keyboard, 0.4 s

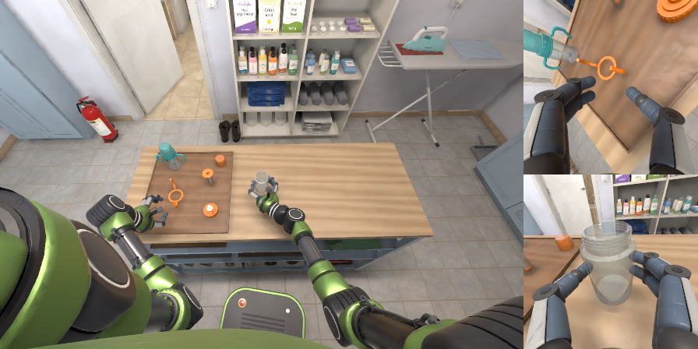R -1 830 490, -22 22 95, 97 0 23, 51, tips 0 -34 145, 12 33 146, -12 34 146. L -390 801 357, 11 73 68, 40 59 -70, 43, tips 0 30 146, 12 -29 146, -12 -29 146. Base. Camera 907, 0 84 54, 100 0 0

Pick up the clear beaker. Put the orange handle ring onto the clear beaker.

R> x15 L> d7 f15 s1 i7 q23 l32
